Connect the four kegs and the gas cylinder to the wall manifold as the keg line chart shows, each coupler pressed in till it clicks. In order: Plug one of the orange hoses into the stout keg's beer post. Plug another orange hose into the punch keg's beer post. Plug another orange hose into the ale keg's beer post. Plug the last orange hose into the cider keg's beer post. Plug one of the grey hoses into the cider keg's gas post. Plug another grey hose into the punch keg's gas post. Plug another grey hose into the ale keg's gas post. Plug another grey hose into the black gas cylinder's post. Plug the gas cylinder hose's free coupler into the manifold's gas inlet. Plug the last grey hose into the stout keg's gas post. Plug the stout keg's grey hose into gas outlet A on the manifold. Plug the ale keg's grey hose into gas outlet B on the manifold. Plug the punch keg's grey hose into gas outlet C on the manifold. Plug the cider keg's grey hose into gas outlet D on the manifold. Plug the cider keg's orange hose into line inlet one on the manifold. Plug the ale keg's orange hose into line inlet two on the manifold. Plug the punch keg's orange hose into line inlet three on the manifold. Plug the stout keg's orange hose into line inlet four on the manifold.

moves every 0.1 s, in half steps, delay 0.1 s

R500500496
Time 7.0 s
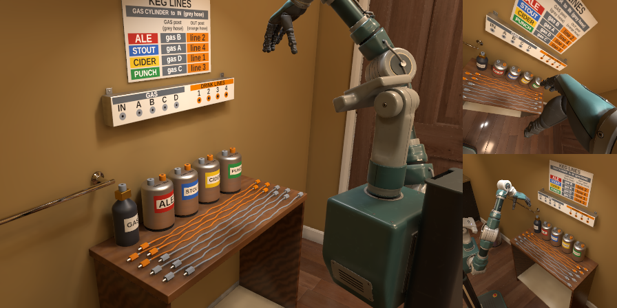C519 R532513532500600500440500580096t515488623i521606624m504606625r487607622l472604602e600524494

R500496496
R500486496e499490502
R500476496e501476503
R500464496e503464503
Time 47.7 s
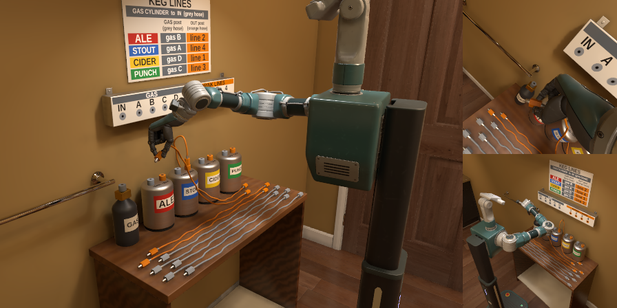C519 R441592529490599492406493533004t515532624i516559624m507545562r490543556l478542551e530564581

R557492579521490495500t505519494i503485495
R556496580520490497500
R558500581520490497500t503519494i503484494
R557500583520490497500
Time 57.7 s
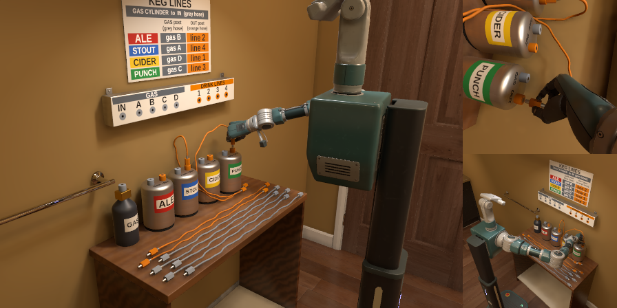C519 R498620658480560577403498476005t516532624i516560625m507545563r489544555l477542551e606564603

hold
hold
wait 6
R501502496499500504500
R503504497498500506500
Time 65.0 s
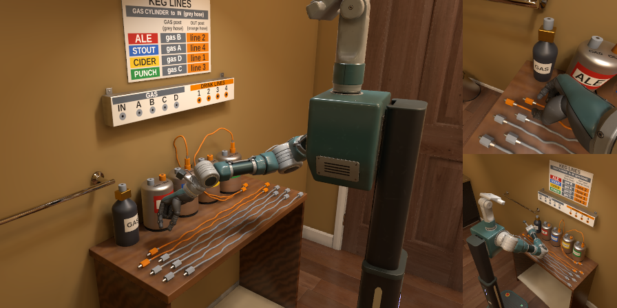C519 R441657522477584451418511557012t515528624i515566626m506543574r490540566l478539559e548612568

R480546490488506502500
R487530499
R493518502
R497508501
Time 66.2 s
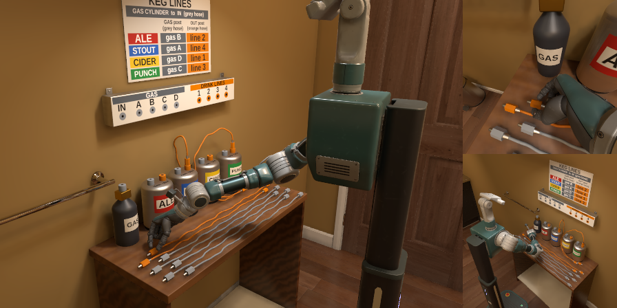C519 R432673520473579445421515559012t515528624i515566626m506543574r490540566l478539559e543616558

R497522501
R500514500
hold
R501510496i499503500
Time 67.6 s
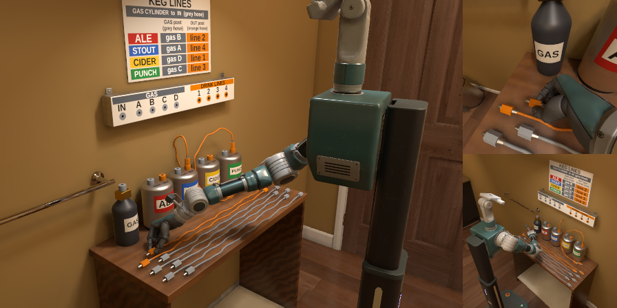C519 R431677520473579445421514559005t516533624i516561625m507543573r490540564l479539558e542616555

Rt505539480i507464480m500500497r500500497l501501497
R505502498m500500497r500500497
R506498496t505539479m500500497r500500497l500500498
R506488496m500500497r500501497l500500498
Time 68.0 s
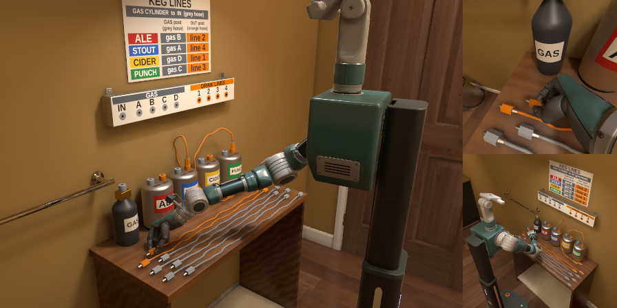C519 R431677520473579445421514559004t515533624i516560624m507543569r490540561l479540554e542616555

R504474495e500492515
R504456495504496501500t506533485i506471486m500500497r500501498l500501498
R506444496508494501500t505526490i504478491m500500497r499501498l500501498
R508434497514490501500t505519494i503485495
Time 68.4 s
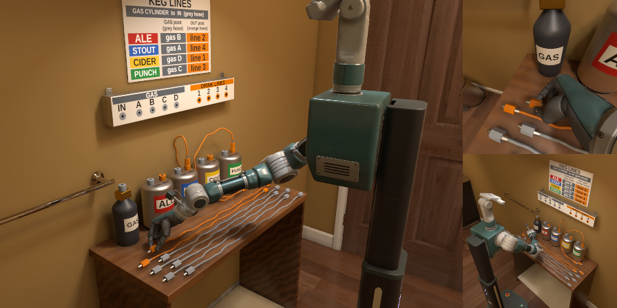C519 R432672520474579445420514559004t513533624i516560624m507544566r491541558l479540552e543616558

R505428498521486502500t505521493i503483494m500501498r499501499l500501499
R506428500525482501500t506525490i503478491r500502499
R506426500529478503500t506529487i504474488m500501499l500501500e484458535
R508426501531476504500t507533485i504471486e482454536
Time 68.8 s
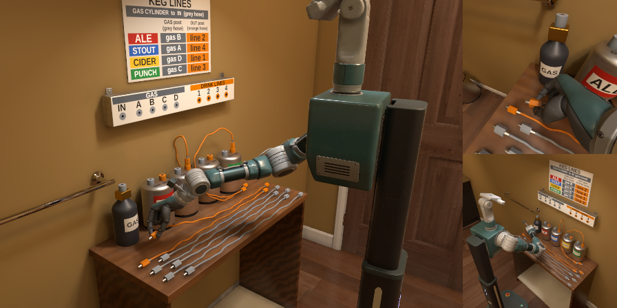C519 R434658520477586454415505553005t514533624i518561624m507544563r490542556l478541551e542611564

R507426498533476504500t508536482i504468483e481454531
R508428501532478502500t509540478i508465480
R509426504532478502500
R510428506531476504500
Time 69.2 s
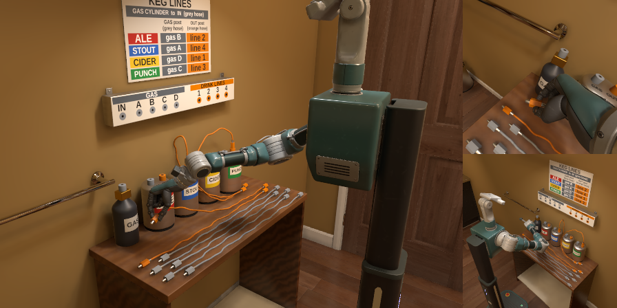C519 R435644522480594471408492538004t514533624i516560624m507545562r490543556l478542551e539602571

R514430508533476504500t508539479
R515430510533476502500t507536482i507468483e489446528
R516430513532478502500t506529487i505474488r500501499l500500499e491444529
R516430515531478504500t505527489i504477490m500501500e495446528
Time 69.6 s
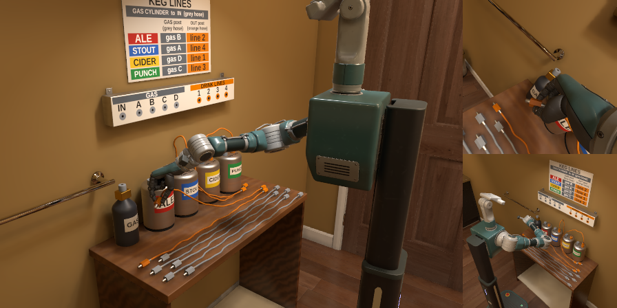C519 R438629525481598490403483519004t514533624i516560624m507545562r490543556l478542551e537592576

R518434514531476504500t505526490i504478491e499452525
R518434516533476504500t504521492i501482493e500448526
R519438518533478502500l500500501
R518446524532478502500t506521492r500500501
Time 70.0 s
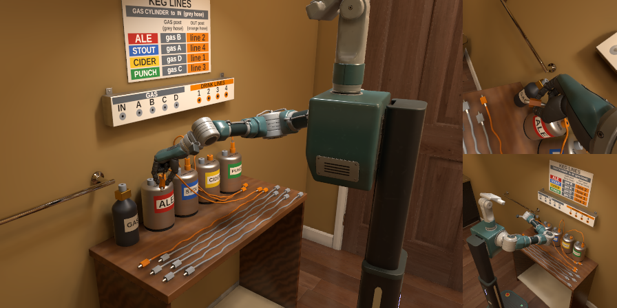C519 R441616529478597509402478499005t514533624i518560624m507546562r490544555l478542550e537582582

R519454529532476502500i503483493
R519466540531476504500t503519493i503484494l501500500
R518478546533478504500t501519493
R517490554533478504500
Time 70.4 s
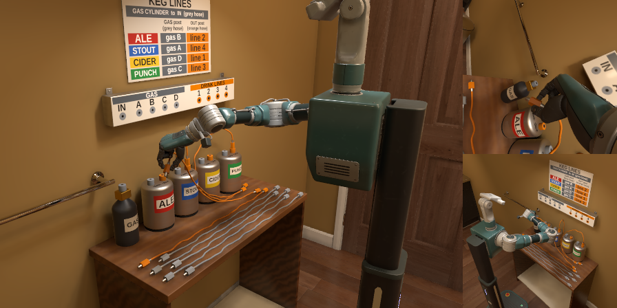C519 R445606536473592527405479478005t518533624i516561624m507546562r490544556l478542551e540573588

R514498557532478502500
R506506561532476502500e542478530
R500512560531476504500t500518494e536482523
R491518561533478504500e531486519
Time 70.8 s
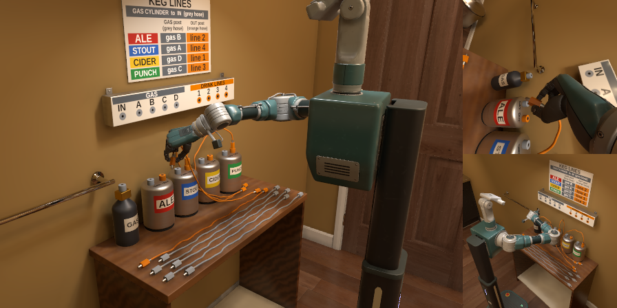C519 R447605549465584542411484458005t518533624i516561624m507546562r490544556l478542550e548569594

R482522557533478504500
R477526553531478504500
R472528549527480502500
R469528546523484503500
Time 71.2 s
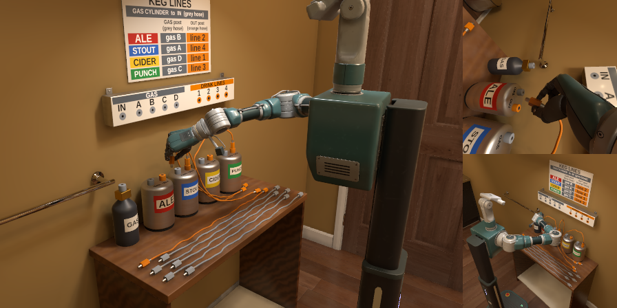C519 R443609562455571554419493442006t517532624i516561624m507546562r490544556l478542550e552567596

R469528539516488502500
R473528530510492502500t500519493
R477522521506496502500
R483516510
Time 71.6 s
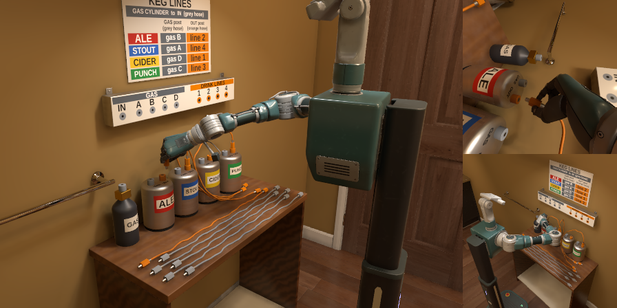C519 R437615571449564558425499434006t517532624i516561624m507546562r490544556l478542550e551568596

R490508504
R496502500
hold
hold
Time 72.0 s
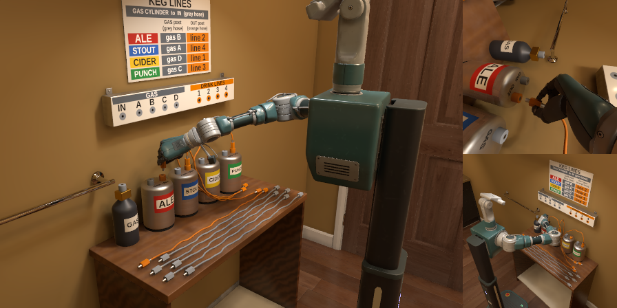C519 R434617573448563558425499434006t516533624i516561624m507546562r490544556l478542550e550569595

hold
hold
R499502497503500499500
R499506497504500500500
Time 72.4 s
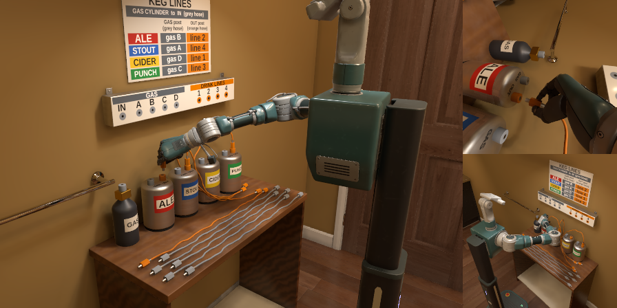C519 R434617573448563558425499434006t516533624i516561624m507546562r490544556l478542550e550569595

R494512498509500499500
R493514497511500500500
R493512495509500499500
R497510497506500500500
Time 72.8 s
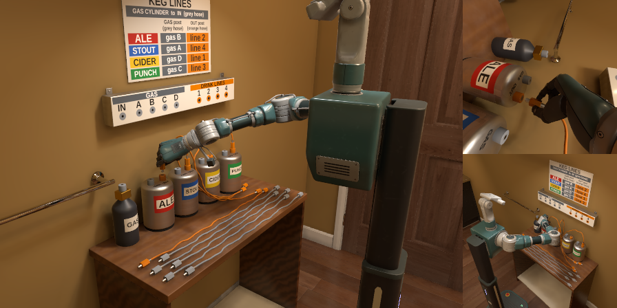C519 R432619574448560561425503434006t516533624i516561624m507546562r490544556l478542550e548570594

Rt500518494
hold
hold
hold
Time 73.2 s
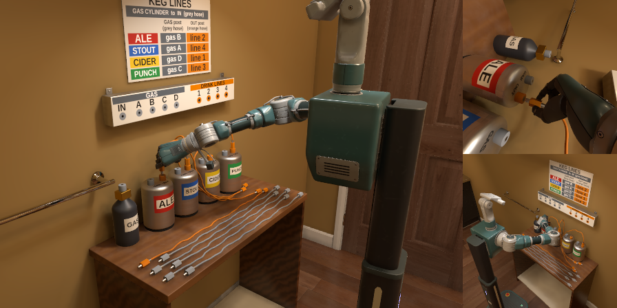C519 R432621574448559563425505434006t515533624i516561624m507546562r490544556l478542550e548571593

R501502498497500503500
R503504499496500505500
R503508499496500505500
R501510496
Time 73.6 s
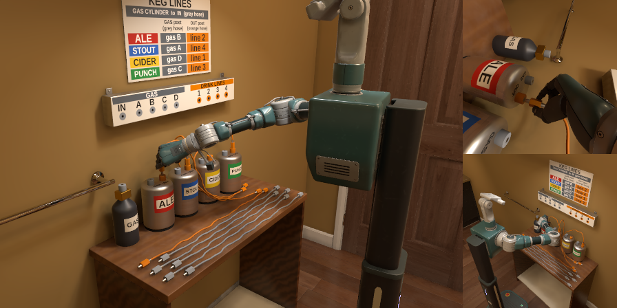C519 R432621574447559562425502434006t515533624i516561624m507546562r490544556l478542550e548572593

R501512498
R501510498
R503510499t503521493i503481493
R504512500t504525490i504477490
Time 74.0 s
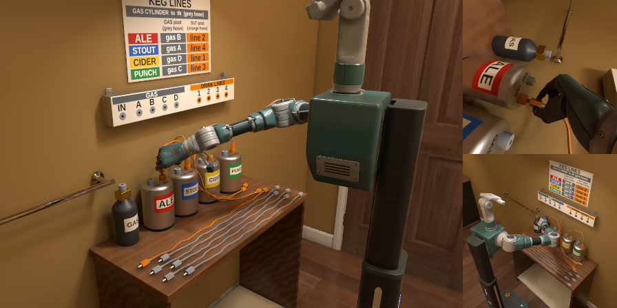C519 R432623574447559561425500434005t514533624i516561624m507546562r490544556l478542550e549574593

Rt505528488i505474488
Rt506532485i506470485
Rt506535482i507467482
Rt507538480i508464479
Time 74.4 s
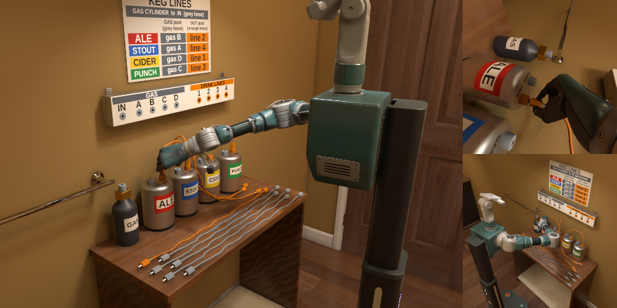C519 R432624574446559561425500434005t514534624i516561624m507546562r490544556l478542550e549575593

hold
hold
R505506498
R507510498
R506514500
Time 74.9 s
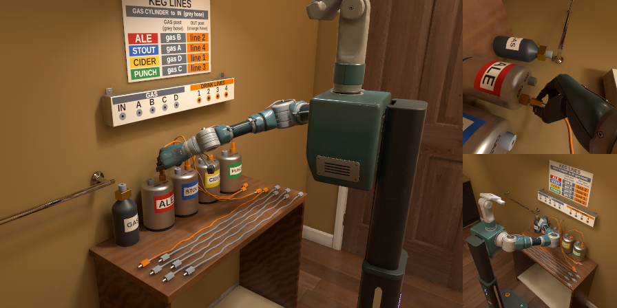C519 R432624574446558561425500434004t514534624i516561624m507546562r490544556l478542550e549575593

R506518502
R507522505
R507526505
R509528506
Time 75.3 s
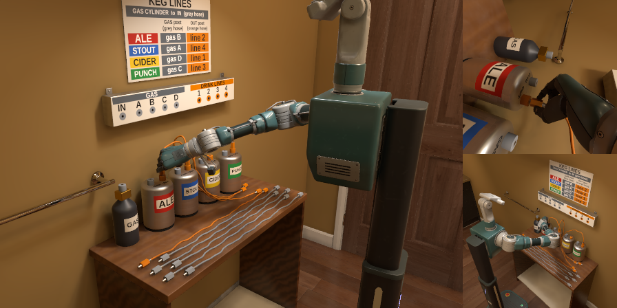C519 R433625574445558561425500433004t513535623i516561624m507546562r490544556l478542550e550576593

R509528506
hold
R507520505
hold
Rt507529487i506471486
R505518504t503510497i502489497
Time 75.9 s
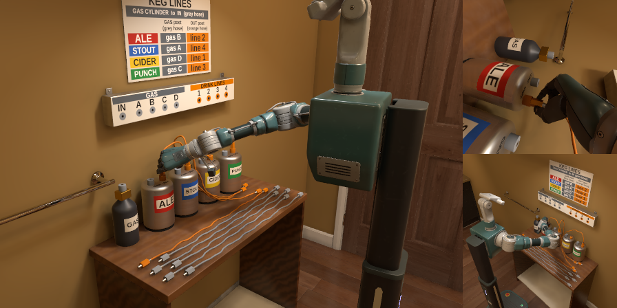C519 R433626574445558560426499433004t512535623i516561624m507546562r490544556l478542550e550577593

R505514504t500499500i500501500
R504510501t500499500i500501500
R501500498t501497500i500500499
R500490494t500497500i500500499
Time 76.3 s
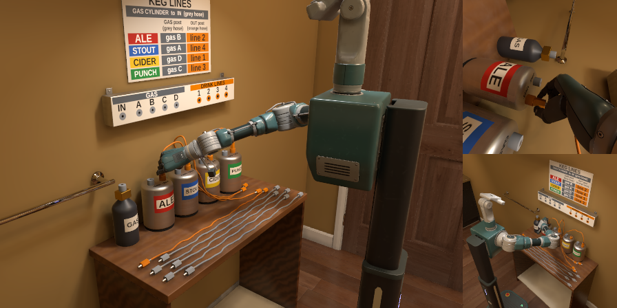C519 R433628574447559561425500434007t512534623i515565625m507546562r490544556l478542550e550577593

R501486492t500497500
R505484487e497484503
R511484483e500486504
R518482477498502499500m500500501
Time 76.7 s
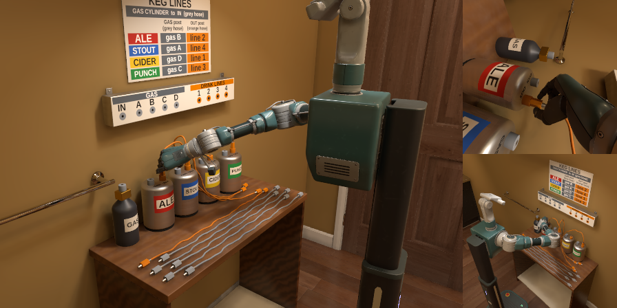C519 R433625573447559561425501434010t512531623i515566624m507546562r490544556l478542550e550576593

R523482468496504499500t501497501i500500501m500499505r500500503l500499501
R527482459490506498500t502497501m500498507r500499504l501498505
R529484453484510498500t502497501m499500506r500497507l501497505
R531490450477516497500m499499506r500498504l501499506
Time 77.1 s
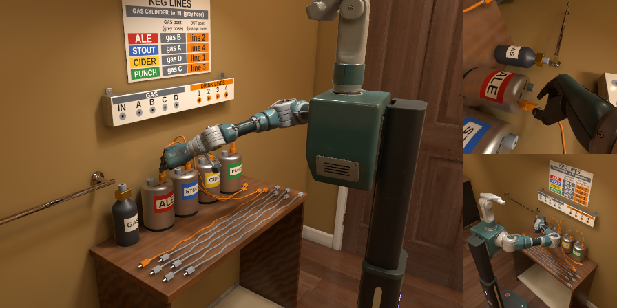C519 R438622567449562559423498436012t513528624i515566625m507544568r490543559l479540553e551575594

R530498447473520498500t501499500m500500505l500499504
R528504446469522496500m500499504r500500502l500500503
R526506446469522496500m500500502
R523508447467522496500m500500501r500500502l500500501
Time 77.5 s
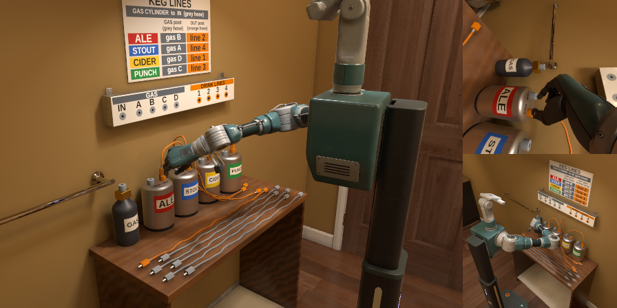C519 R445622556459575552415488449012t515527624i515566625m506543573r490541563l479539559e551579593

R519510447467522496500r500500502
R511512446467522496500
R504514446469522496500r500499501e481528477
R498516445468524498500e478528474
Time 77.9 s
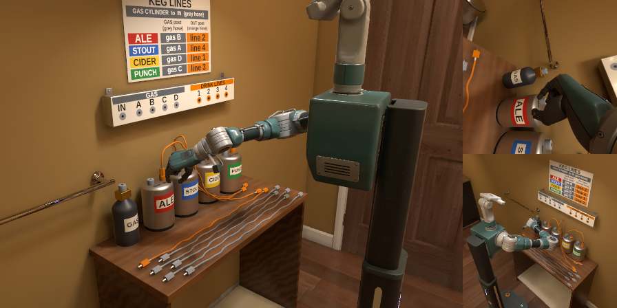C519 R448624545468587539408481467012t515527624i515566625m506543574r490541566l478539559e549585589

R494518446468524498500
R492518445469522496500
R492520445467522496500
R492520445467522496500
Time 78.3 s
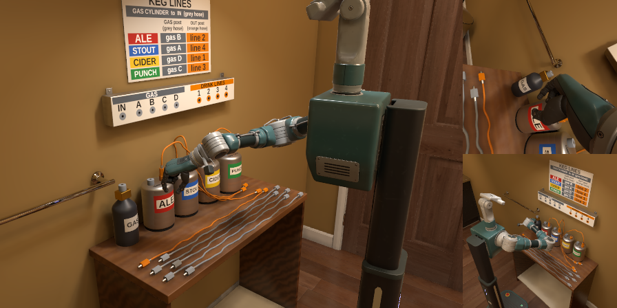C519 R447628534475594522403478487012t515527624i515566625m506543574r490540566l478539559e545591583

R492520445469522496500
R492520445468522498500
R491522447468522498500
R490524449467522498500
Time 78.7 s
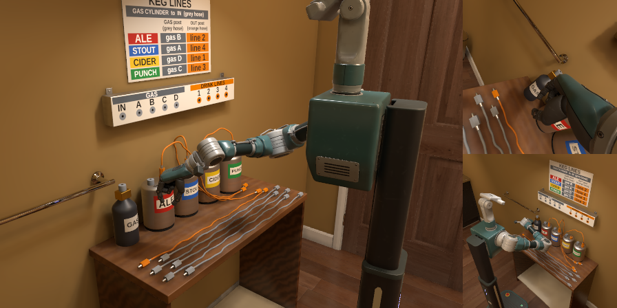C519 R445633522480598503402480508012t515527624i515566625m506543574r490540566l478539559e541599575

R489526453467522496500e491530462
R486534458469522496500e494530461
R485538462469524496500e498532461
R484544466468524498500e503536460
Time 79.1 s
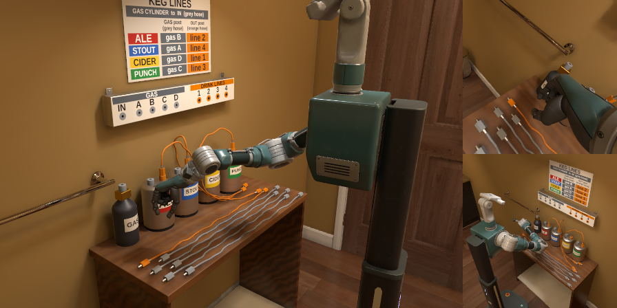C519 R442639513482597483405487528012t515527624i515566625m506543574r490540566l478539559e540606567

R482546469468522498500
R481550471468522498500
R482550474467522498500
R484550476467522498500
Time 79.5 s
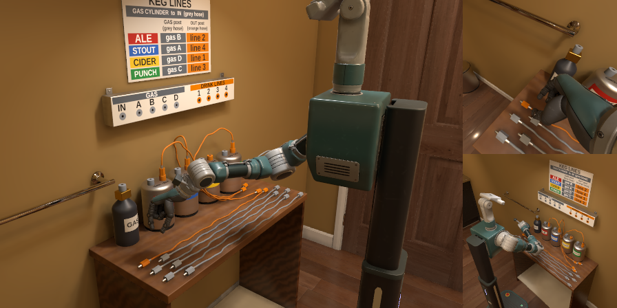C519 R438649506480591464411497545012t515527624i515566625m506543574r490540566l478539559e540613559

R484552481469522496500
R484554487475520499500
R483552493479516498500
R487546499484512498500
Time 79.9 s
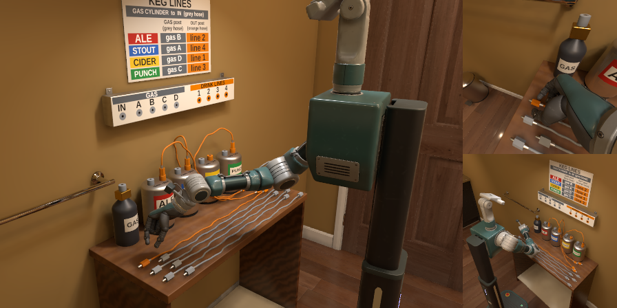C519 R435659502475583449418510556012t515527624i515566625m506543574r490540566l478539559e542619551

R488536502489508500500e496502488
R492528503496504500500
R495516502
hold
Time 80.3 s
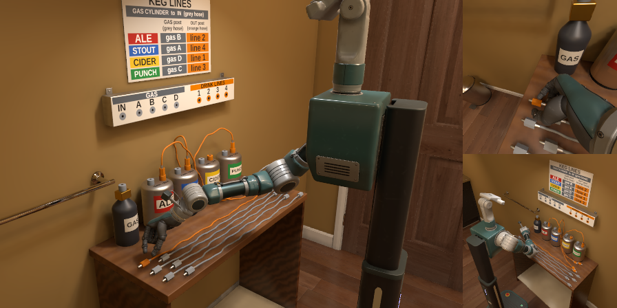C519 R432666503474579445421515559012t515527624i515566625m506543574r490540566l478539559e542620548

R501502498
hold
hold
R496506499
R491516501
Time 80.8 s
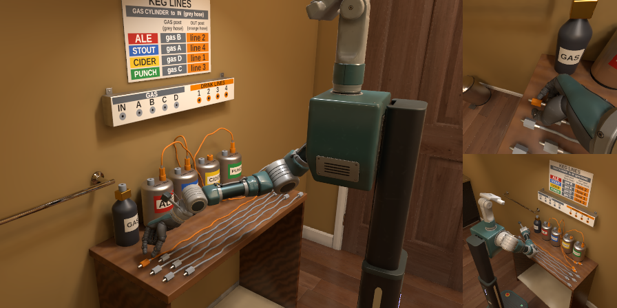C519 R432667503473579445421515559012t515527624i515566625m506543574r490540566l478539559e542620547

R487528501
R486534503
R488536502
R493530502
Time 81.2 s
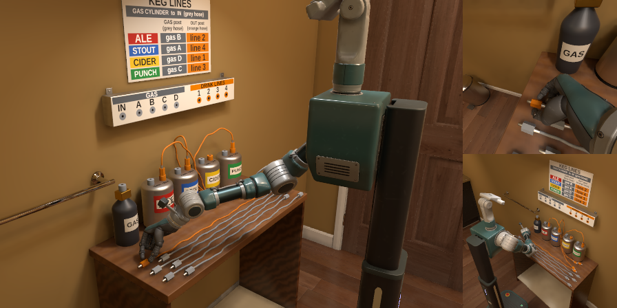C519 R429673503474579445421515559012t515527624i515566625m506543574r490540566l478539559e540620544

R499522502
R500514500
Ri499501500
Ri499502501
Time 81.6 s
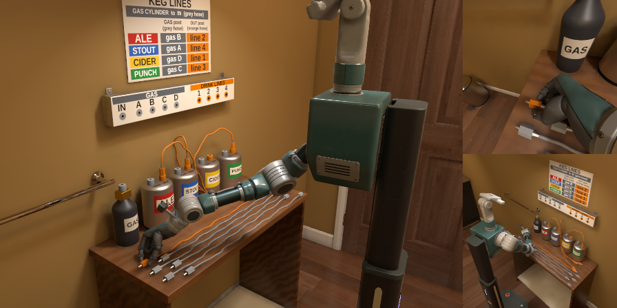C519 R428676504473579445421514559011t515527624i516564625m506543574r490540566l478539559e539620542

Ri499503501
Ri499504501
Ri499505501
Rt500503500i499501501
Rt500505500i499498501
Ri500498501
Rt500502500
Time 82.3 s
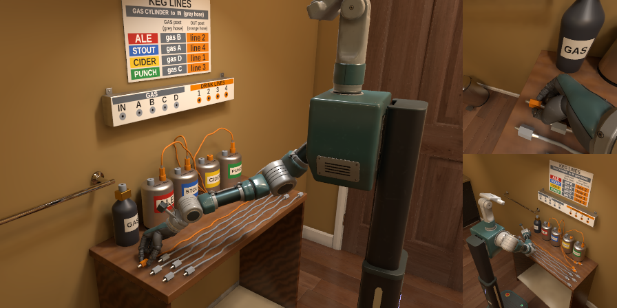C519 R428676504473579445421514559008t515530624i515562625m506543574r490540566l478539559e538620542

Rt502515495i502487495m500500499r500500499l501500499
Rt504530487i505473487m500500497r500500497l501501498
Rt505541479i507463478l501500497
Rm500500497r500500497
Rm500500497r500500497l500500498
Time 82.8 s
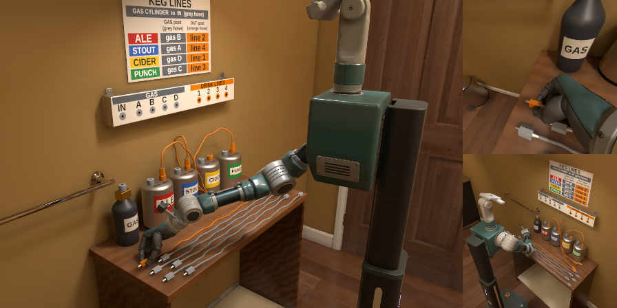C519 R428677504473579445421514559004t515532624i516560624m507544571r490540563l479539557e538620542

R503504497i507465480m500500497l500500498
R503500497m500500497r500500497l500501498
R506488496
R506474496m500500497r500500497l500501498
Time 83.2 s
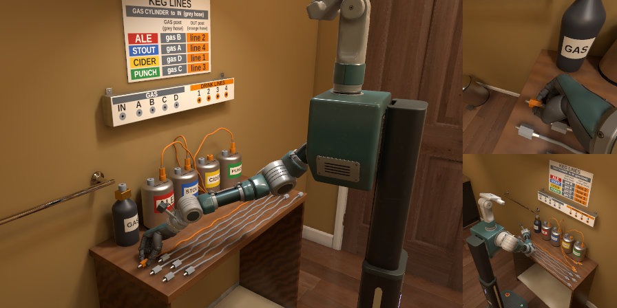C519 R428676504473579445421514559004t514532624i516559624m507544568r491540560l479539555e538620542

R505452498502500501500t507536482i506467482m500500497l500501498
R504436500506496500500t509529487i505474488m500500497r499501497l500501498e496486526
R505422504512494498500t509522492i502482493m500500497l500501498e490478535
R504412506516490498500i503482493m500501498e484472535
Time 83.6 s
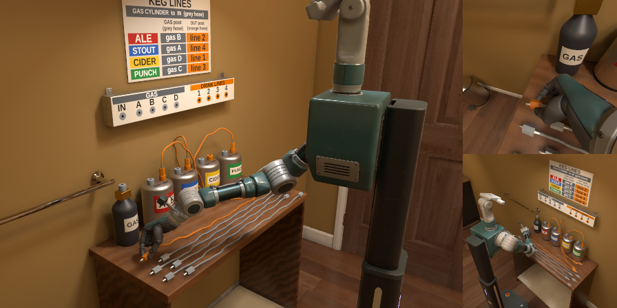C519 R429668504474580446420513559004t510533623i517559624m507544564r490540557l479541552e539619546

R503404508520488499500t508527489i504477490r500502499l500501499e480466535
R502396512522486500500t507531486i505473487
R505396515524486499500t507534484i504469484
R506396517525486497500t508537481i504465480
